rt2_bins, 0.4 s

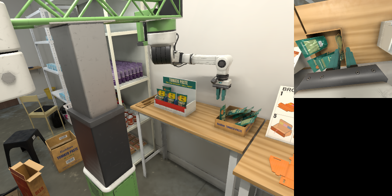R 656 -188 187, 0 0 -100, 0 100 0, 21. Base. Camera -354 -544 631, 65 66 -38, 68 -73 -9

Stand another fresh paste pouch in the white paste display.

0 117 115 101 128 128 136 198 128 128 128
